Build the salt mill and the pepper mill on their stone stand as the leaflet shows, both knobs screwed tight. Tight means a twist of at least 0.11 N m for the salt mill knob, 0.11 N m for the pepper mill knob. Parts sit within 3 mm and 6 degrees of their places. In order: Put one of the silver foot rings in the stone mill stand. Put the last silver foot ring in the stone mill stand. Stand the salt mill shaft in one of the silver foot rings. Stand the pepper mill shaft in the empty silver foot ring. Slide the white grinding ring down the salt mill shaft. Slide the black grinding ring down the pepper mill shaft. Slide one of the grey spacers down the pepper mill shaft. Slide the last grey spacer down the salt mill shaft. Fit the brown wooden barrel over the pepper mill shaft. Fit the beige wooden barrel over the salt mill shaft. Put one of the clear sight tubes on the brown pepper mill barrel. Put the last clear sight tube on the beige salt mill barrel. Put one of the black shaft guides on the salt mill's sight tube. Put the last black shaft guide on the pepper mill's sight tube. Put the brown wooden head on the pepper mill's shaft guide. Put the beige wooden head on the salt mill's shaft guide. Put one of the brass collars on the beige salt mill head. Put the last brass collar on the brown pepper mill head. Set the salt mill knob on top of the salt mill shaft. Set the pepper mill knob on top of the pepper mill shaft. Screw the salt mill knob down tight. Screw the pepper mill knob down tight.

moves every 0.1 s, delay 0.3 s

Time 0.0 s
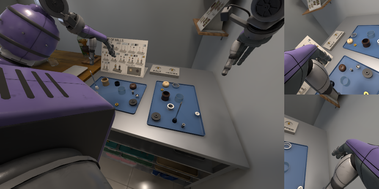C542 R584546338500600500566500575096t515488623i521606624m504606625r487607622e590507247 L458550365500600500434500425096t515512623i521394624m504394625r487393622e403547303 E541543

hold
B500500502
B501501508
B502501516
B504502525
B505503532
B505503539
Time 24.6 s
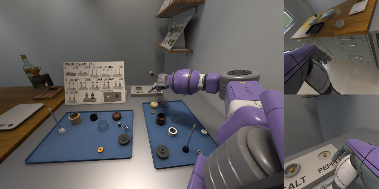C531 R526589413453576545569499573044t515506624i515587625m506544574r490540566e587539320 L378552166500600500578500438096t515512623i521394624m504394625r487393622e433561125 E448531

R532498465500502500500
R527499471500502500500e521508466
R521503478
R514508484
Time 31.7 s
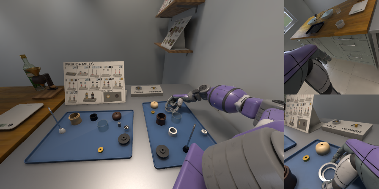C531 R547604379443577470453500588031t515514624i516577625m506544568r490540561e601552303 L378551166500600500578500438096t515512623i521394624m504394625r487393622e433561125 E448531

R500486502
R499483509500501500500m500501498r500501499
R499479516499504500500
R498475522499509500500
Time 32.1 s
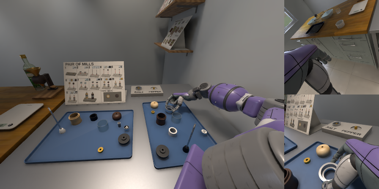C531 R547600379443577470453500588031t515514624i516577625m506544565r490541557e601550302 L378551166500600500578500438096t515512623i521394624m504394625r487393622e433561125 E448531

R498473527500513500500m500500499r500501499
R498476528501516500500
R498483526501518500500
R498488526500518500500
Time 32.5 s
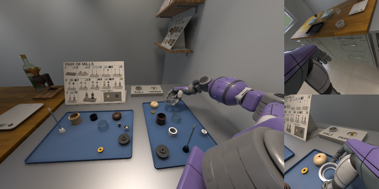C531 R546590387441576475461501592032t515514624i516577625m506545564r490542557e600546306 L378551166500600500578500438096t515512623i521394624m504394625r487393622e433561125 E448531

R498491526500518500500
R498494527500518500500
R497496528501518500500e494492510
R497498527501518500500e491493511
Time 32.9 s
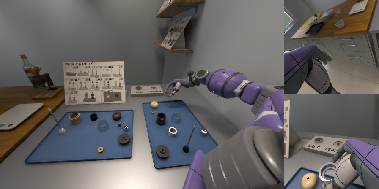C531 R545584398437576489483501599032t515514624i516577625m506545563r490543556e599543308 L378551166500600500578500438096t515512623i521394624m504394625r487393622e433561125 E448531

R497499528500519500500e489492513
R497501528500519500500e486493515
R497502528500519499500
R498503528500519499500
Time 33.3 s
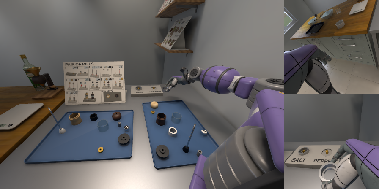C531 R544582412436576508513500599032t515514624i516577625m506545563r490543556e594538313 L378552166500600500578500438096t515512623i521394624m504394625r487393622e433561125 E448531

R497505529501519499500
R497507529501518500500
R497509530500518500500
R496513530500516499500
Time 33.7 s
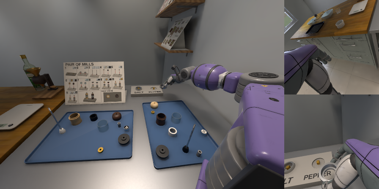C531 R543583424441577525539501592032t515514624i516577625m506545563r490543556e586537321 L377552166500600500578500438096t515512623i521394624m504394625r487393622e433561125 E448531

R493516529500514499500
R491516523500510499500
R490514516500506499500
R492510509
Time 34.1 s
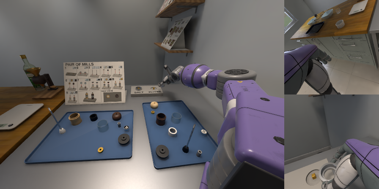C531 R541588438448576538560501580032t515514624i516577625m506545563r490543556e572538330 L377552166500600500578500438096t515512623i521394624m504394625r487393622e433561125 E448531

R494507504
R497503502
hold
Rt503514498
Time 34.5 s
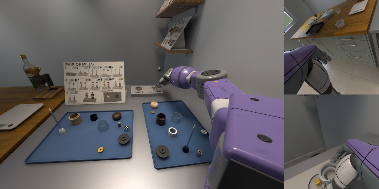C531 R537593443451577542566501576032t515514624i516577625m506545563r490543556e564540334 L377552166500600500578500438096t515512623i521394624m504394625r487393622e433561125 E448531

hold
hold
R496500501
R491501502t500514498
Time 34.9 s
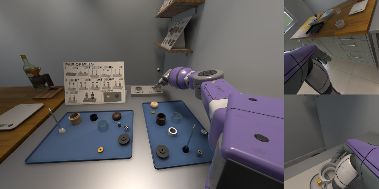C531 R536594444452577542566500575032t516514624i516577625m506545563r490543556e563541334 L377552166500600500578500438096t515512623i521394624m504394625r487393622e433561125 E448531

R486503503
R484505503501500500500
R487506502
R492505502
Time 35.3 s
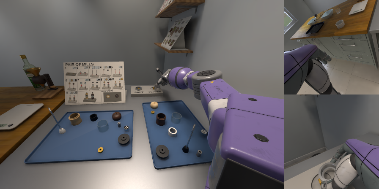C531 R534594444451577542566500575032t517514624i516577625m506545563r490543556e561541335 L377552166500600500578500438096t515512623i521394624m504394625r487393622e433561125 E448531

R496505501
R498505500
R500506500
R500506500
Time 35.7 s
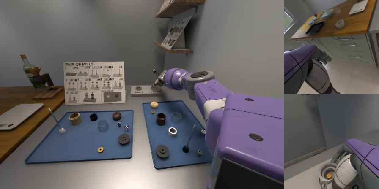C531 R529596445451576543566500575032t516514624i516577625m506545563r490543556e556543336 L377552166500600500578500438096t515512623i521394624m504394625r487393622e433561125 E448531

R500505500
R500504500
hold
R500501500
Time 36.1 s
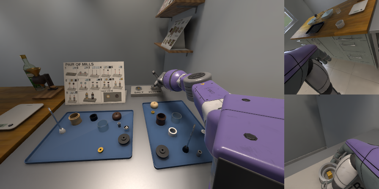C531 R528599445451576543566500575032t516514624i516577625m506545563r490543556e555544336 L377552166500600500578500438096t515512623i521394624m504394625r487393622e433561125 E448531

hold
hold
hold
Rt500507499i500492499
Rt500499500i500499500
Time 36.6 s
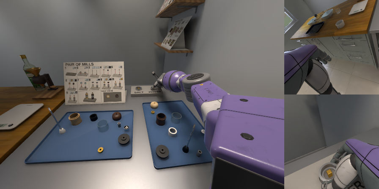C531 R528600446451576543566500575032t516514624i516577625m506545563r490543556e555545336 L377552166500600500578500438096t515512623i521394624m504394625r487393622e433561125 E448531

Ri500501500
Rt500499500i500502500
Rt500499500i500502500
R500499500t500498500i500503500
R502496498t500493500i500507500m500499504r500499504
R505492495t500495500i500507500m500500506r500498506
R509486492m500500507r500497507
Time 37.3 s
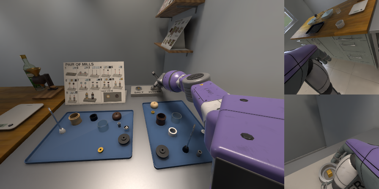C531 R528600446451576543566500575036t515511624i515580625m506545563r490543556e555545336 L377552166500600500578500438096t515512623i521394624m504394625r487393622e433561125 E448531

R511481488m500500506r500499505
R505481484m500499505r500500504
R495484479
R482488472499499501500m500500502r500500502
